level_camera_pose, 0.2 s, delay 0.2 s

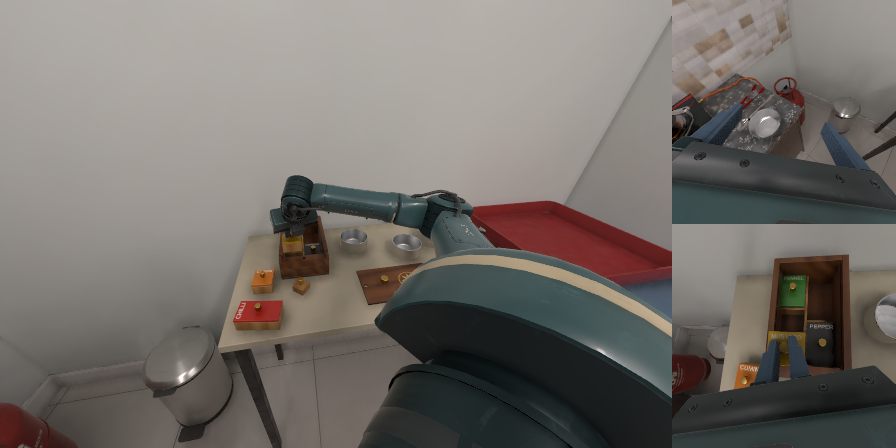R -130 359 552, -24 81 53, 91 0 41, 14. L -459 91 -191, -73 50 47, 67 38 63, 110. Base. Head -50 31. Camera 495, 0 51 86, 100 0 0
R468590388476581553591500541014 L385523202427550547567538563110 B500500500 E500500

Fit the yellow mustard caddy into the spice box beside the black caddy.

R467598387476581553591500541000
